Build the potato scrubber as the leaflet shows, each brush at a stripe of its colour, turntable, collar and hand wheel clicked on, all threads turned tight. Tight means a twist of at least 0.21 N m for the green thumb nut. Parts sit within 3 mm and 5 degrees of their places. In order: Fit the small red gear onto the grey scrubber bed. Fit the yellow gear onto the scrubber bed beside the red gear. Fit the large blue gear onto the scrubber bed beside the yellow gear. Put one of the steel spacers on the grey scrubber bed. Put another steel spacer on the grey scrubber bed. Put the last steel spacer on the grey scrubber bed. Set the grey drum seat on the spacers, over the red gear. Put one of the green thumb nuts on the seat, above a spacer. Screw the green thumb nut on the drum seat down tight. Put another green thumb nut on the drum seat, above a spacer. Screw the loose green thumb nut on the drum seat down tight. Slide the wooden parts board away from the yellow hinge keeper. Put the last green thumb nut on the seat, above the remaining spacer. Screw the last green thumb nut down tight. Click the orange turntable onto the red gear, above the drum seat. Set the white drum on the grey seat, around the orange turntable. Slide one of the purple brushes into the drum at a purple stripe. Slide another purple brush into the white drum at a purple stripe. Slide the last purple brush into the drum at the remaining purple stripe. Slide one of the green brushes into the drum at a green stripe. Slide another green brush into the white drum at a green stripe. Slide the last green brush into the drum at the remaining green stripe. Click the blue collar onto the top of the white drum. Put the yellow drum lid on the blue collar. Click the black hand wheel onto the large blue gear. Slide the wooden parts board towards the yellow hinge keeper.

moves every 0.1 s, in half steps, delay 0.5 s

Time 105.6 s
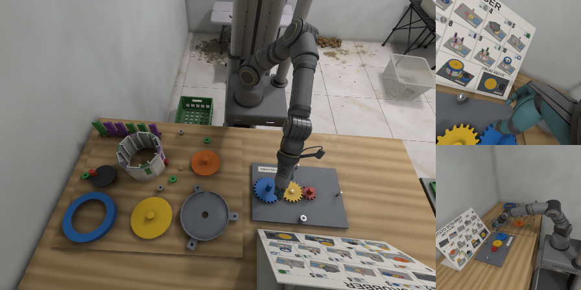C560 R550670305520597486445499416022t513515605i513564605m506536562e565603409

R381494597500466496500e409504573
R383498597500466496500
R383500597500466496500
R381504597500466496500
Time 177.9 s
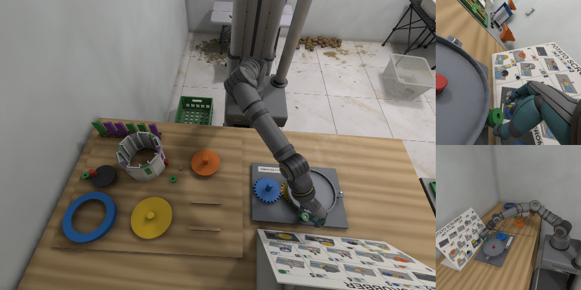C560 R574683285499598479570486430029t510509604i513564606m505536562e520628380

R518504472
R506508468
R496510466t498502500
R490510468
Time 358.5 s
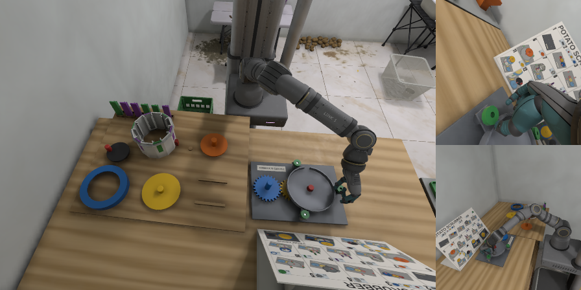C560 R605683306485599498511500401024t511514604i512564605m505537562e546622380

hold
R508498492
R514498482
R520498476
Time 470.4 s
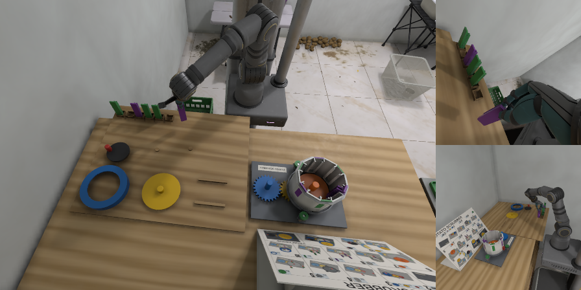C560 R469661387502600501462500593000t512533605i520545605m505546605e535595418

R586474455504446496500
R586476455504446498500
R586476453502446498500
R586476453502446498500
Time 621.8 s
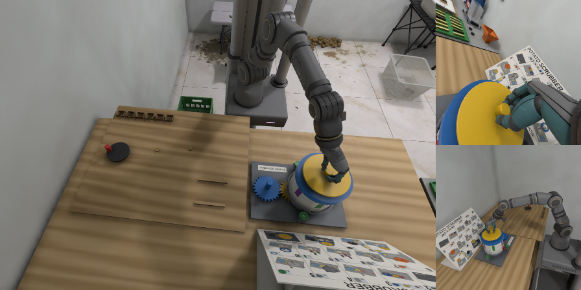C560 R582651310504600500540498408016t513524605i518554606m504550605e549599409

hold
hold
Rt501508498i499492498m500499500
Rt500501500i499500500m500500499
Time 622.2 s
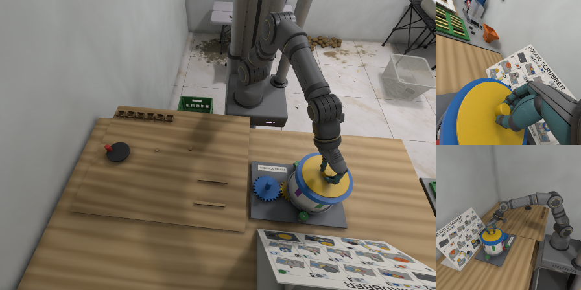C560 R582653310504600500540498408016t513524605i518554606m504550605e549599409

Rt500499500i500501500m500501500
Rt500498500i500502500m500502500
Rm500503500
Rt500498500i500502500m500503500
Rt500493500i500507500m500510500
Rt500490500i500510500m500513500
hold
Rt500495500
hold
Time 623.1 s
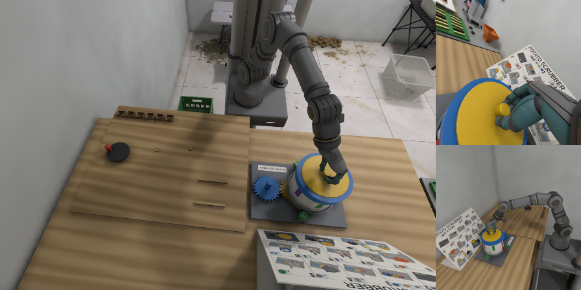C560 R582653310504600500540498408020t513521605i518556606m504552606e549599409

hold
hold
hold
hold
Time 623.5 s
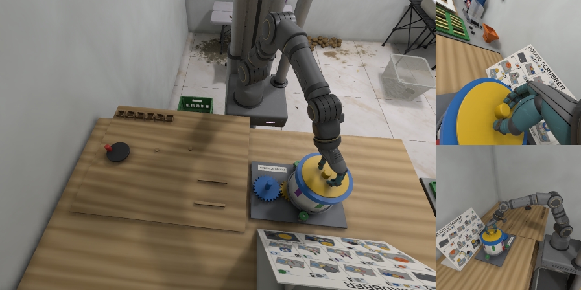C560 R582653310504600500540498408038t513514605i518565606m503564605e549599409

hold
R490476502500502500500t500496500i500504500m500504500
R474456506500506500500t500491500i500510500m500510500
R436454515500514498500t500486500i500515500m500515500
R396470525500522498500t500483499i500517499m500518500
R366492533500528498500t500482496i500517496m500518498
R350506537500530498500t500482494i500516494m500517495
R344516539500532498500i500510494
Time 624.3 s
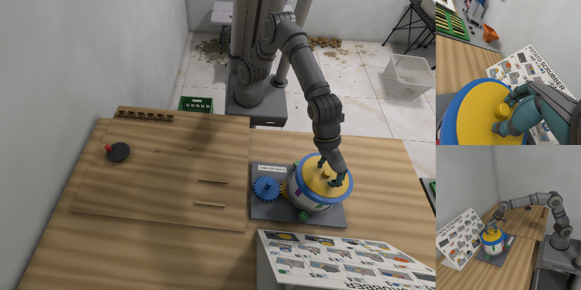C560 R582651311504600500540498408045t513510605i518568606m503568605e549599409

R344522539502532498500
R344526539502532498500i500504497
R344526539502532498500t500499499
R344528537500532498500
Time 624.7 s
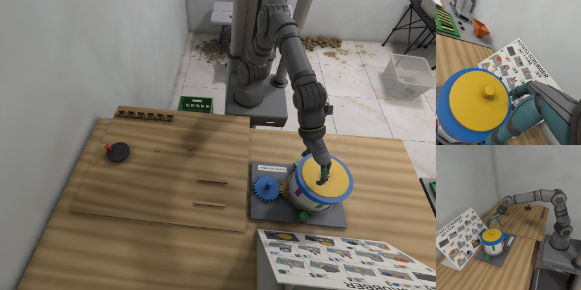C560 R564647315505600499528497404081t513489603i518590604m503591604e543595417

R344528539500532498500
R346530537500532498500
R346530539500532498500
R346530537500532498500
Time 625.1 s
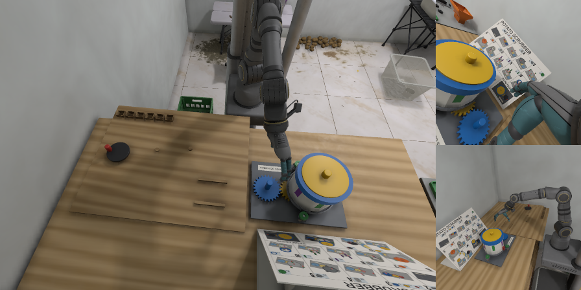C560 R541651321506600498511498401081t513481599i518597600m503597601e539594424

R344530539500532498500
R344530537500532500500
R344532537500532500500
R346532537500532500500
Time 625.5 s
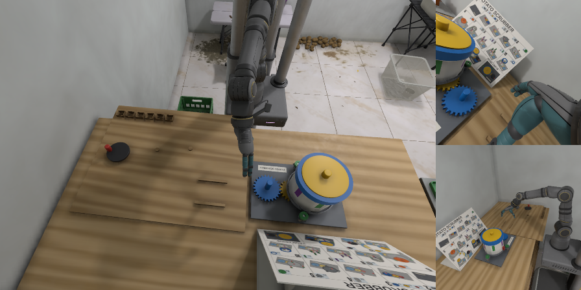C560 R517655326507600497494497400081t513481599i518597599m503597601e536594427

R346532539498532498500e484512442
R346532539498532498500
R346532539498532500500
R346532537498532500500
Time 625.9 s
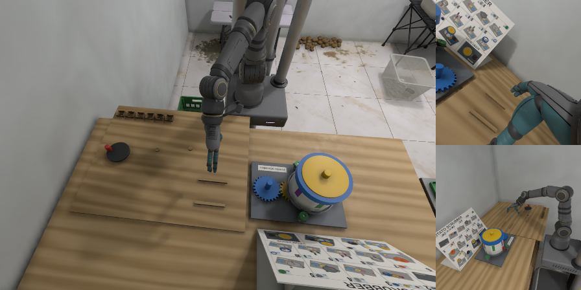C560 R497659332507600496480497402081t513481599i518597600m503597601e535594425

R346534539498532500500
R346534537498532500500
R348536537498532500500
R348536539498532500500
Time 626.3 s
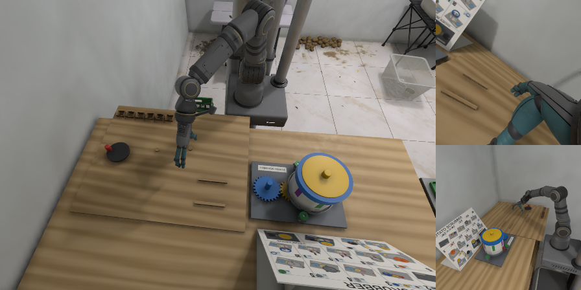C560 R473664337508599494464497407081t513481599i518597600m503597601e533596417

R348536539498532498500
R348536539498532500500
R350536537498532500500
R352538537498532500500
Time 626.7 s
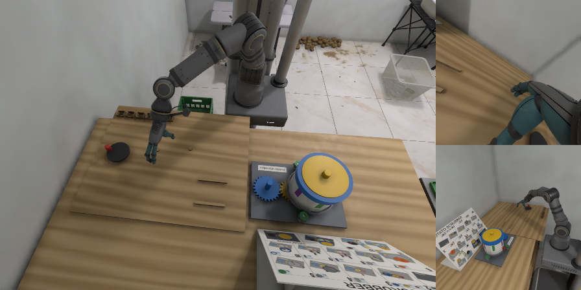C560 R447670344507599492447497415081t513481599i518597600m503597601e523602405

R360538535498530500500
R382536529498526500500
R410530523498520500500
R444520512
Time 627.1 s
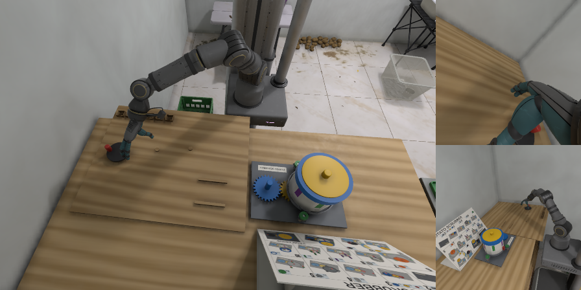C560 R424675350506599490433497426081t513481599i518597600m503597601e509612399

hold
hold
hold
hold
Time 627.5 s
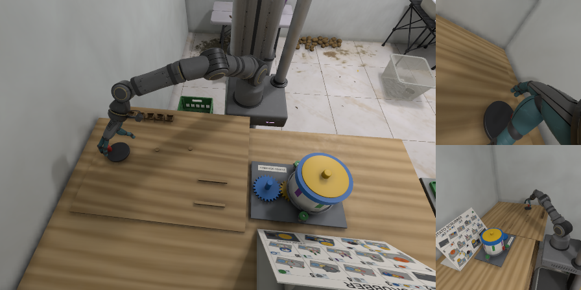C560 R406680354506599488424497435081t513481599i518597600m503597601e498623398

hold
hold
hold
R502498500
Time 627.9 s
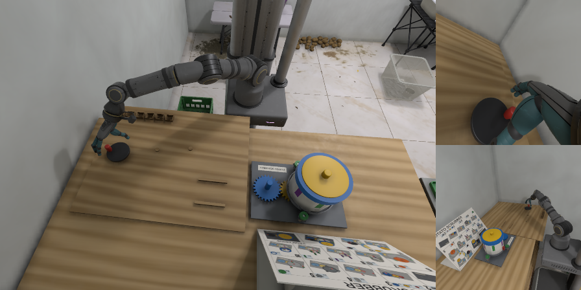C560 R401682355505599488422496438081t513481599i518597600m503597601e493629399

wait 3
R502514496500498502500
R504528494500496502500
R504542494e498514490
R502550496500496500500
R500548498
R500542500
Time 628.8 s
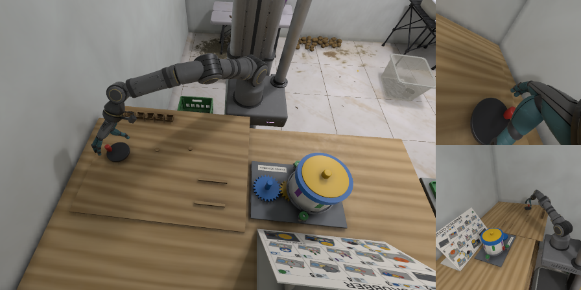C560 R401682355505599488422496438081t513481599i518597600m503597601e493628399

R500528500
hold
hold
hold
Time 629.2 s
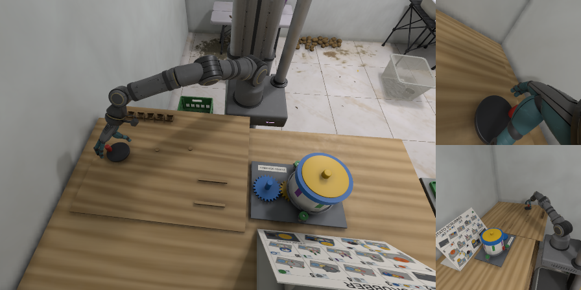C560 R401688355505599488423496436081t513481599i518597600m503597601e492631398

R502500500
hold
hold
hold
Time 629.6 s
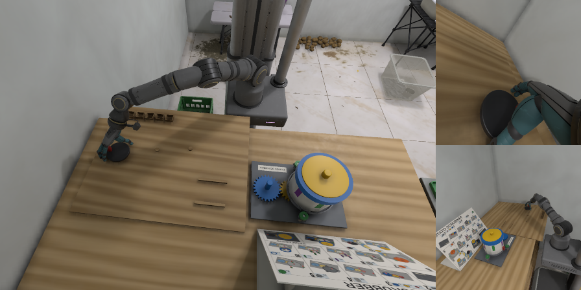C560 R401693355505599488423496436081t513481599i518597600m503597601e492632398

Rt500503502i500497502m500498502
Rt500505503i500495503m500495503
Ri500494503
Rt500504502i500494503m500494503
R500500498t500506503i500495503m500495502
Rt500506502i500496502m500495501
Ri500496502m500495501
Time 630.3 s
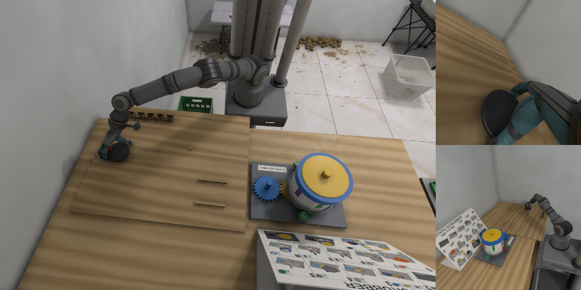C560 R401693355505599488423496436081t513482600i518596600m503597602e492632398

Rt500501500i500499500m500494500
R500500500t500507503i500497501m500498501
Rt500516505i500492503m500497501
Rt500525506i499487504m500494501
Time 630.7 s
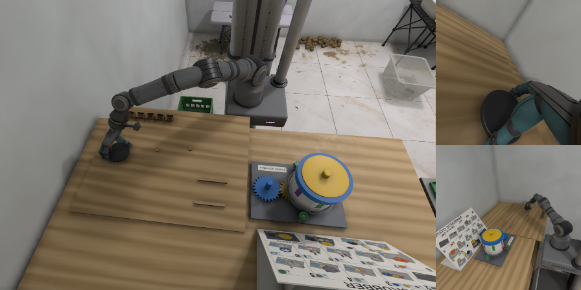C560 R401693355505599488423496436081t513487602i518591604m503590605e492632398

Rt500525505i499484504m500491501
hold
hold
Rt500523504
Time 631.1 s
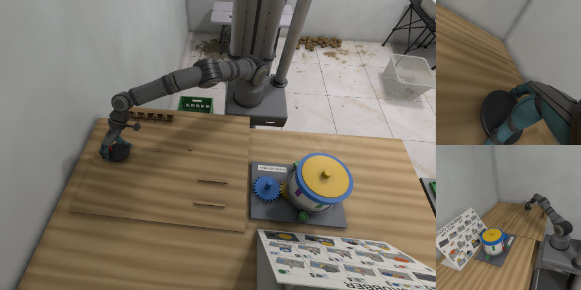C560 R401693355505599488423496436081t513488602i518589604m503588605e492632398

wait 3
R500478498
R504448498
R520414494
R542392488
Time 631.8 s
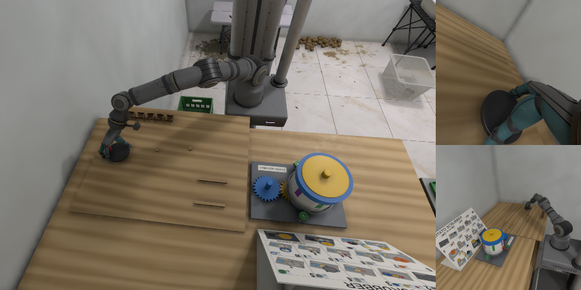C560 R401692355505599488423496436081t512491604i518589604m503588605e492632398

R574396479
R602408471502498500500
R624428465
R636442463e616416501
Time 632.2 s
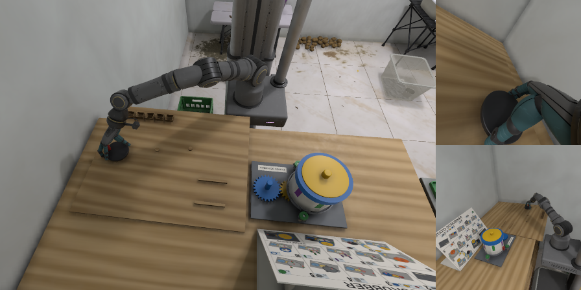C560 R401689355505599488423496436081t512491604i518589604m503588605e492631398

R640454461500498500500e616424511
R644462461
R644468461
R646474461500498498500
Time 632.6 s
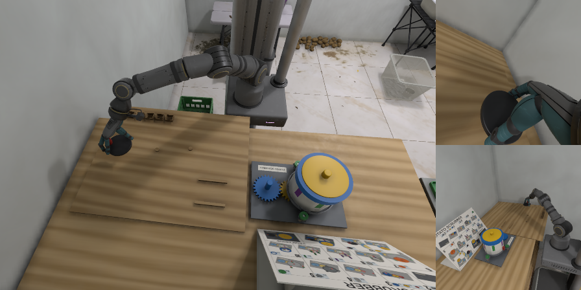C560 R414672351504599488424496436081t512491604i518589604m503588605e505617397

R646476459
R646478459m501490501
R646480459502498498500e576470553
R646482459e570476551
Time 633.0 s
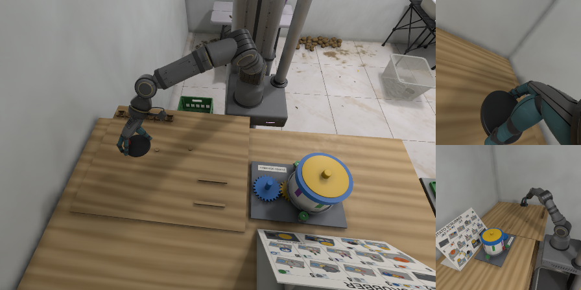C560 R436666345504599488424495435081t512491604i518589604m503588605e523605400

R646486457500496500500e566482547
R648488457e566488541
R650490457500496500500
R650490457
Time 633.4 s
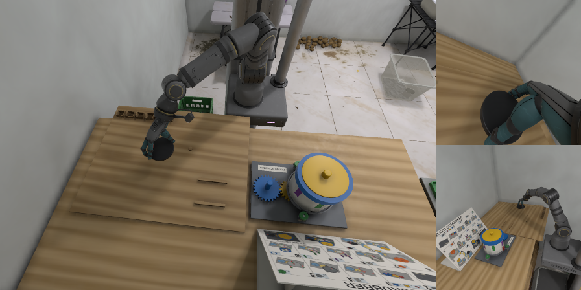C560 R455662340504599488424495435081t512491604i518589604m503588605e533600406

R650492457
R650492457
R650496459
R648498459500498498500
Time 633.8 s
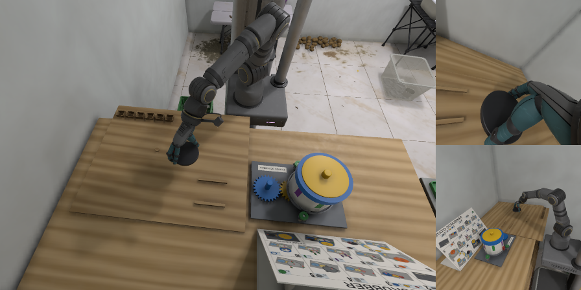C560 R477660334504599488425495434081t512491604i518589604m503588606e544597413

R648502459
R646508459500496498500
R646516459
R642524459
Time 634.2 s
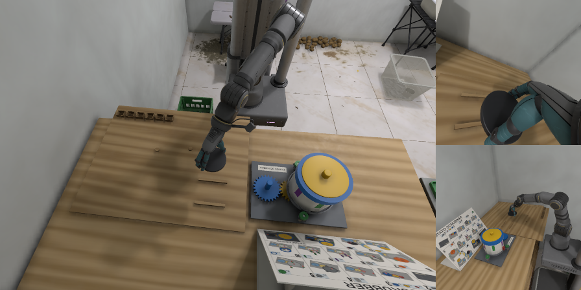C560 R500659327504599488425495433081t512491604i518589604m503588606e556598416

R630542463500498500500t500521504i498484504
R614558467
R580568477
R546568486
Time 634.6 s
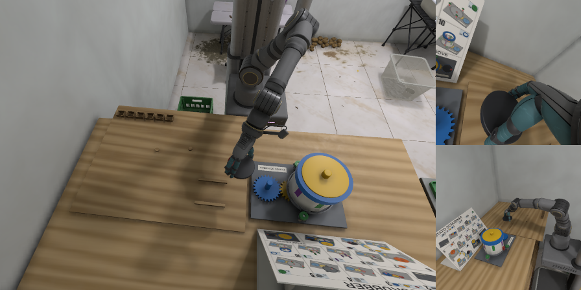C560 R522660321505599488426496433081t512491604i518589604m503588606e569603416

R518548494i499487503m501493500
R504528498
hold
hold
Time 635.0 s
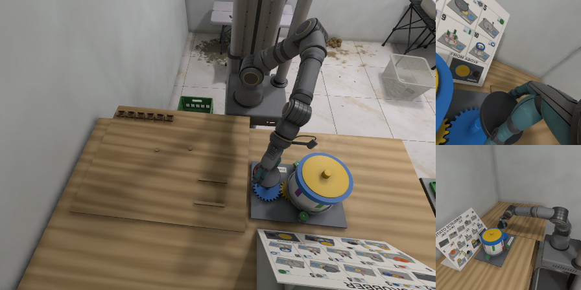C560 R542666315505599488427495432081t512489603i518587605m503587606e578609415

hold
hold
hold
hold
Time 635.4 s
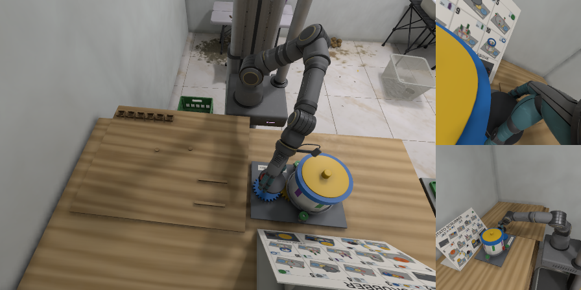C560 R546673314505599488427495432081t512489603i518587605m503587606e582613414

R496498500
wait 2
R496500500498500498500
R496500502494502494500
R494502504492502490500t501524505
R496504504492504488500
R496508504494502490500
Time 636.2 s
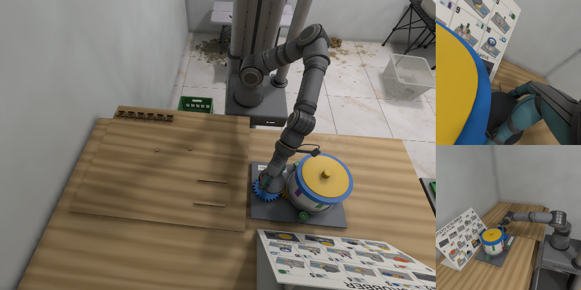C560 R546674314505599488427496432081t512489603i518587605m503587606e582613414

R498510502
R498512500
R498512500498500500500
R498512500
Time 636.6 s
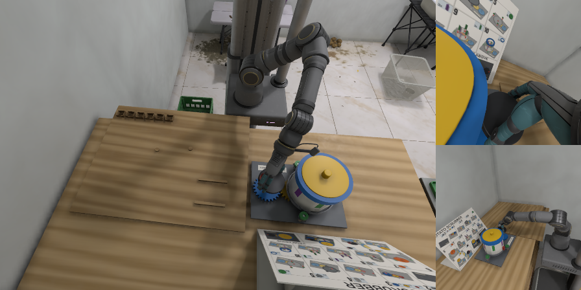C560 R546674314508599485426496433081t512489603i518587605m503587606e581612414

R498512500
R498510500
hold
hold
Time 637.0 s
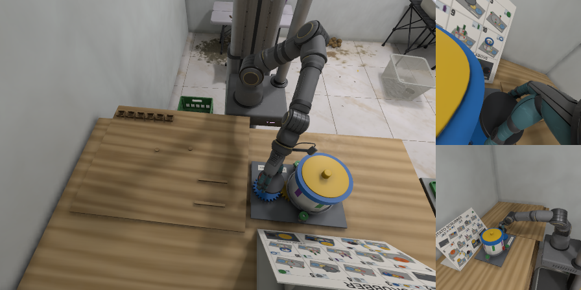C560 R546675315511598483426497433081t512489603i518587605m503587606e580611415

hold
hold
Rt501512503i499494501m501496500
Rt500499500i500501500m500500501
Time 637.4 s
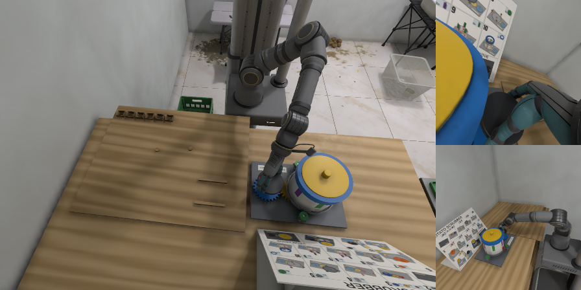C560 R546677315511598483426496433081t512489603i518587605m503587606e580611414

Rm500501500
Rt500499499i500502499m500502500
Rt500499499i500502499m500503499
Rt500498499i500503499m500503499
Rt500492496i500511494m500508495
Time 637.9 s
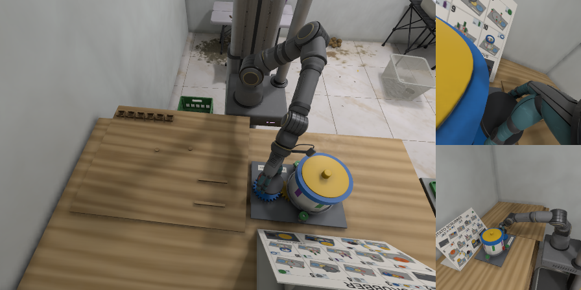C560 R546678315511598483426496433081t513489603i518587605m503587606e580611414

Rt500494497i500512493m500508496
Ri500508495
Rt500499499i500504497
Ri500502498m500501499
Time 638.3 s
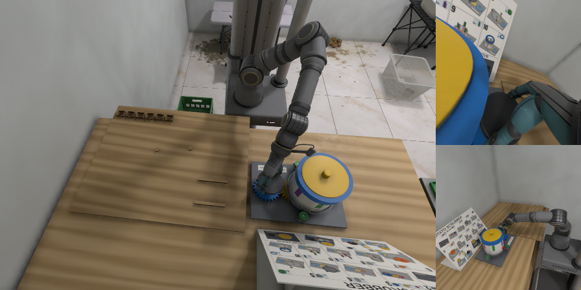C560 R546678315511598483426496433081t513487602i518587605m503589605e580611414

Ri500502498
Ri500502498
Ri500503498
Ri500503498
Ri500503497
